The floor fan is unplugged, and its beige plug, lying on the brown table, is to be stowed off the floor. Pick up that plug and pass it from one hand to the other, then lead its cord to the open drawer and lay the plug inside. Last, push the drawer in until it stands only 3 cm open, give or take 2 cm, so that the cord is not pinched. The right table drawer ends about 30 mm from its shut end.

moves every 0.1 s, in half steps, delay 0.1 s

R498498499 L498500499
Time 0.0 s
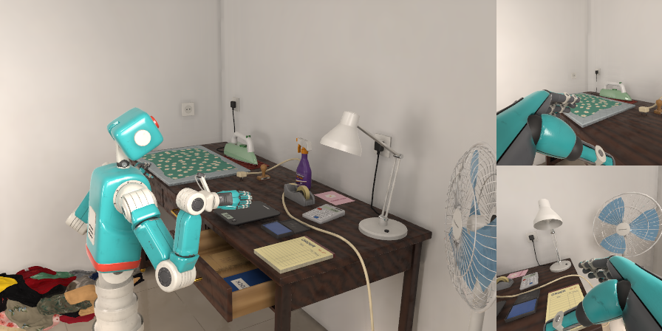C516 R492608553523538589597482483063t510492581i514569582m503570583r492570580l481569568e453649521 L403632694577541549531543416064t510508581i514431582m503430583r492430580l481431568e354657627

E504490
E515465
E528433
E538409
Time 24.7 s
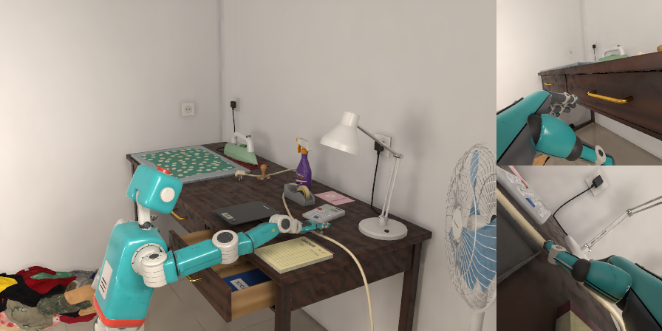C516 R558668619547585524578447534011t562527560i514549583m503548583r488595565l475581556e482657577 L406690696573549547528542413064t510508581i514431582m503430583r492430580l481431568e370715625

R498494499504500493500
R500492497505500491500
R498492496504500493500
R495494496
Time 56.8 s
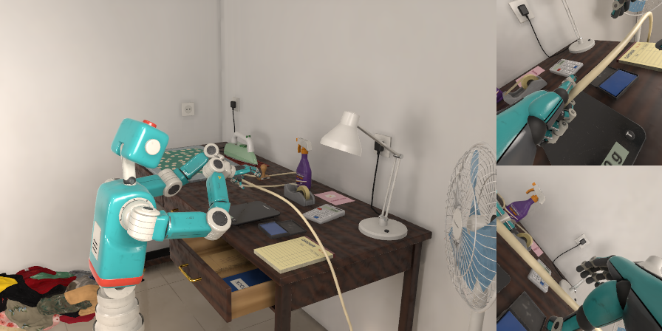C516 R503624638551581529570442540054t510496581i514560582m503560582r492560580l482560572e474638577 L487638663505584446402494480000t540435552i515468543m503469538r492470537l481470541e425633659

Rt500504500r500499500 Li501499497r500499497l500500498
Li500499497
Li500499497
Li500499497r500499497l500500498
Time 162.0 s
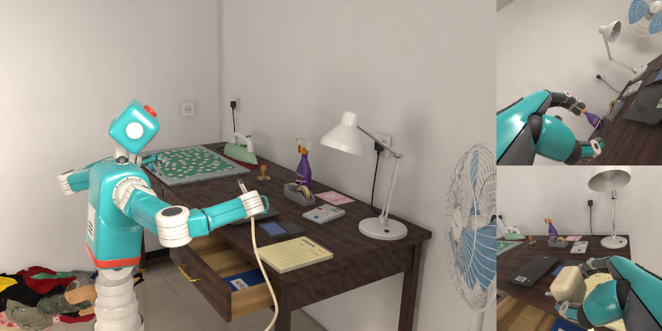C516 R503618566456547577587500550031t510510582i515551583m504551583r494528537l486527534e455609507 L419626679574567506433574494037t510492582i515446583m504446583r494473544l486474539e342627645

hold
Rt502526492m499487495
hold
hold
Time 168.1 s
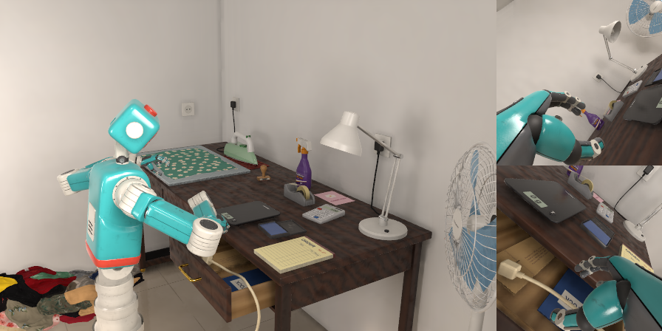C516 R474656599480594527586504550048t510502582i516560583m504560582r494527544l486526539e470626526 L419626679574567506434574494037t510492582i515446583m504446583r494473544l486474539e342627645

R539474404515502505500
R539474404515502505500
R535474411514502503500
R522482443510502500500
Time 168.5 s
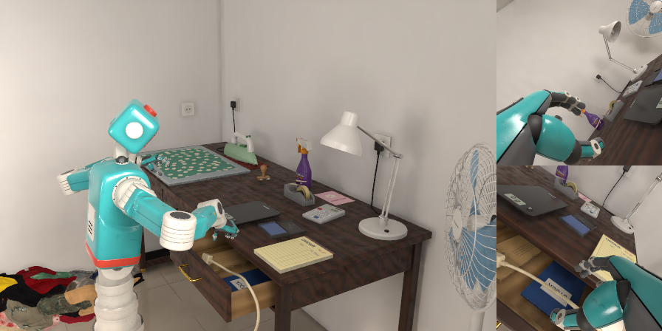C516 R482650578476590537586502551048t510502582i516560583m504560582r494527544l486526539e455611507 L419626679574567506434574494037t510492582i515446583m504446583r494473544l486474539e342627645

R508492479504500501500
hold
R498500500
hold
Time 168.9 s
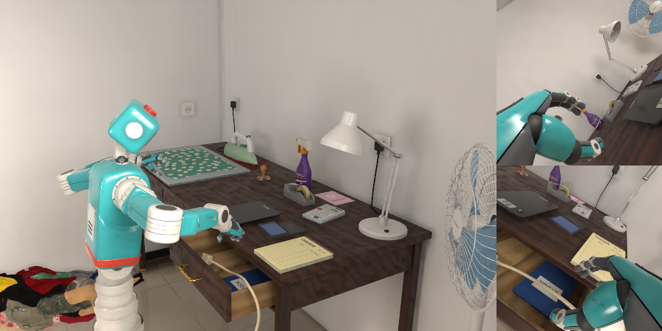C516 R485648571476588541587500550048t510502582i516560583m504560582r494527544l486526539e450606504 L419626679574567506433574494037t510492582i515446583m504446583r494473544l486474539e342627645

hold
hold
R482514496504492489500t500514500i500488500m501488500
R467530493509484475500
R459534489510482471500t500512500i500489500m500488500
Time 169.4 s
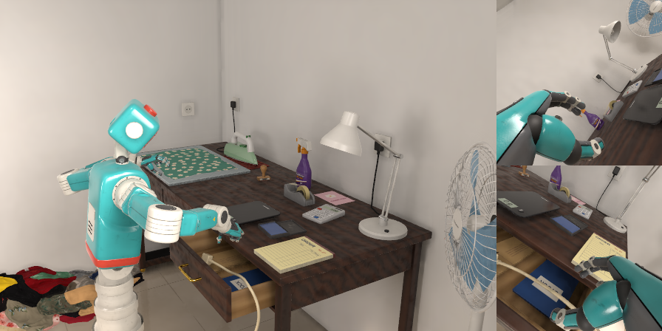C516 R484649571478588541585497552043t510505582i516557583m504558582r494527544l486526539e449606503 L419626679574567506433574494037t510492582i515446583m504446583r494473544l486474539e342627645

R459534489510480471500t500501500i500498500m500498500
R459534489510478471500t501508498i499495499m500496499r500500499l500500499
R459534489510480471500t500503500i500495500m500496500l501500500
R459534491510480471500i500495500
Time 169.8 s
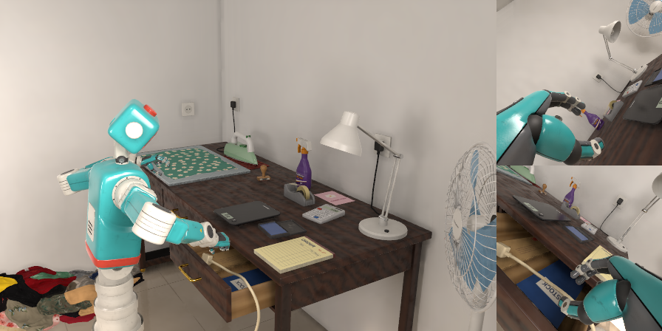C516 R476657569490588546574476563022t510516582i516547583m504548582r494527544l486526539e444606501 L419626679574567506433574494037t510492582i515446583m504446583r494473544l486474539e342627645

R459536491510478471500t500500501m500497501
R459542491510478471500t501508498i500496499m500497499
R458544493511480476500t500501500i500499500m500499500e484532499
R468538495509484486500t500507498i499496499m500496499e525502505
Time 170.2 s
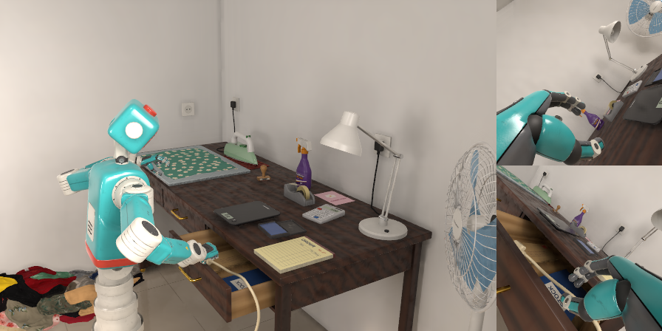C516 R468664568502585552556456570012t510520582i516542583m504543582r494527543l486526539e435616498 L419626679574567506433574494037t510492582i515446583m504446583r494473544l486474539e342627645

R487534495504496493500t499497501i500502501m500500501e552488513
R496532497499500496500e557492518
R497530495e549496519
R495530497498498498500
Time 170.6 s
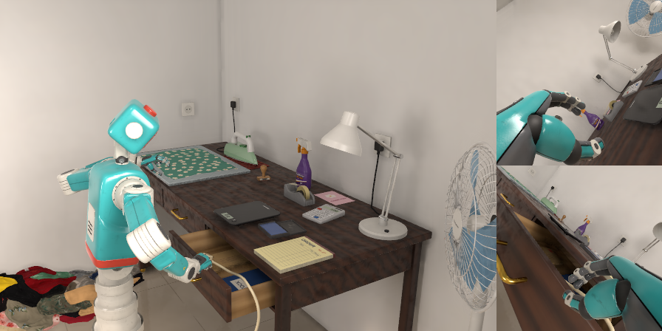C516 R465672567505583556549449571010t510521582i515542583m504541583r494527543l486526539e443615500 L419626679574567506433574494037t510492582i515446583m504446583r494473544l486474539e342627645

R495532497
R495552497500500498500
R495574497e572544558
R504560503e544544544
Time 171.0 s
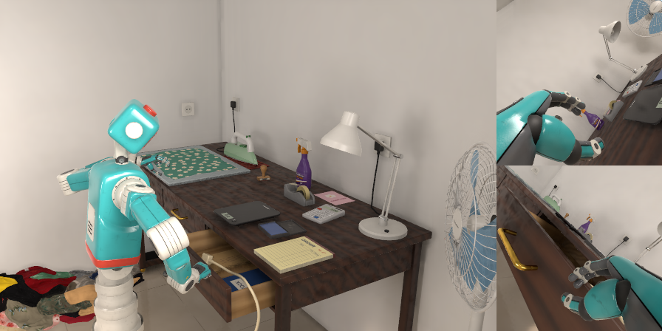C516 R464680566505583556548449572012t510520582i516543583m504542583r494527543l486526539e454617506 L419626679574567506433574494037t510492582i515446583m504446583r494473544l486474539e342627645

R514524509
R526502514
R533498519
R542498523e506508509
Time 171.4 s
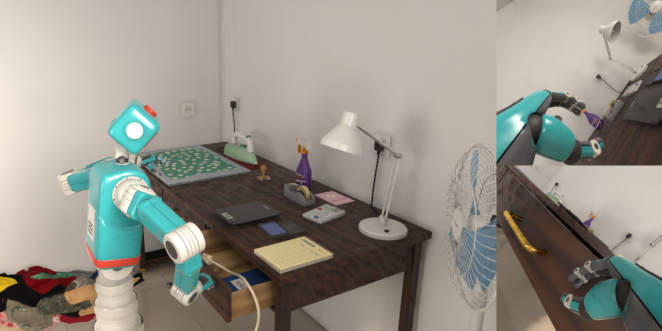C516 R467688568506583556547449572012t510520582i516543583m504542583r494527543l486526539e461623513 L419626679574567506433574494037t510492582i515446583m504446583r494473544l486474539e342627645

R551500529e504512509
R553500530m500502500e508512512
R553498530m499502500e514512519
R553498530m499503500
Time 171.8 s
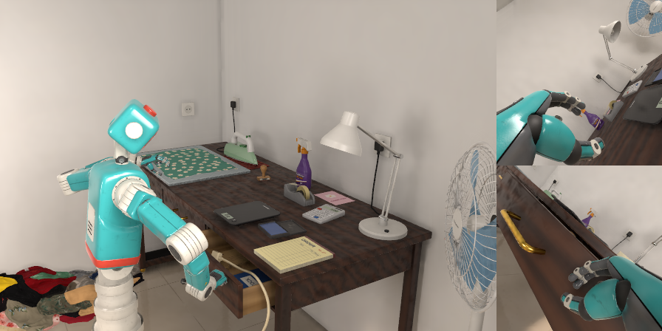C516 R477688574505583556547449572012t510520582i516543583m505541583r494527543l486526539e462625515 L419626679574567506433574494037t510492582i515446583m504446583r494473544l486474539e342627645

R553498530
R550498527
R544498524
R537498520
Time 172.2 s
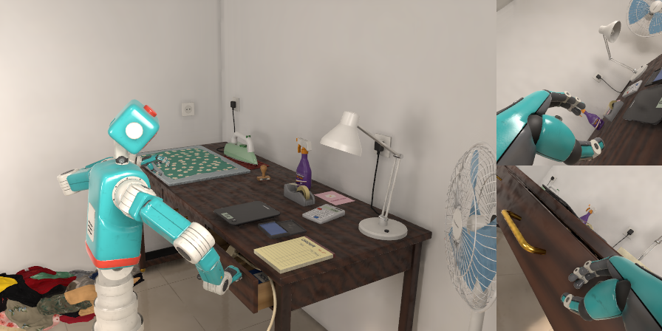C516 R488688580505583556547449572013t509520582i516543583m504542582r494527543l486526539e466627520 L419626679574567506433574494037t510492582i515446583m504446583r494473544l486474539e342627645

R528498514m500503501
R515498507
hold
R500498500
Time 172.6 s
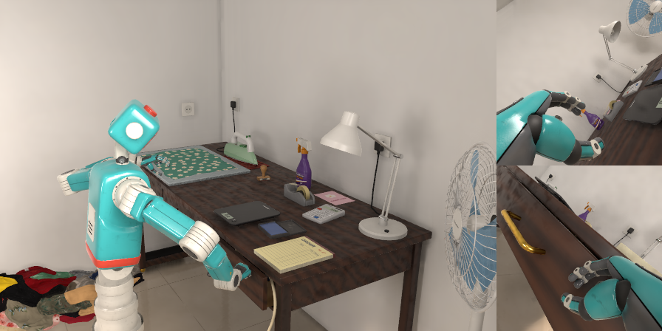C516 R494688584506583556547449572013t509520582i516543583m504543583r494527543l486526539e468628524 L419626679574567506433574494037t510492582i515446583m504446583r494473544l486474539e342627645

hold
hold
hold
Rm500502500
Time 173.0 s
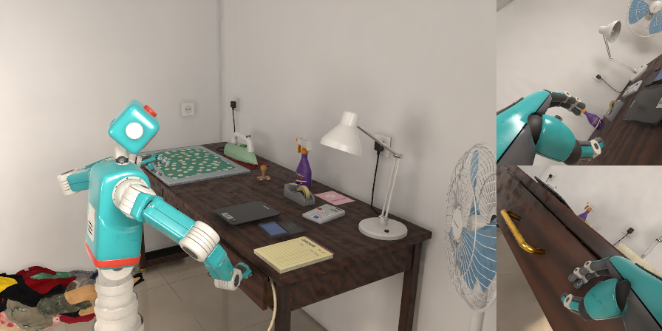C516 R494688584506583556547449572013t509520582i516543583m504543583r494527543l486526539e468628524 L419626679574567506433574494037t510492582i515446583m504446583r494473544l486474539e342627645

R496498497t500497500i500503499m500505500
R486492491t500485500i500515499m500519499
R469482483t500481500i500518500m500525498
R454474474m500516499
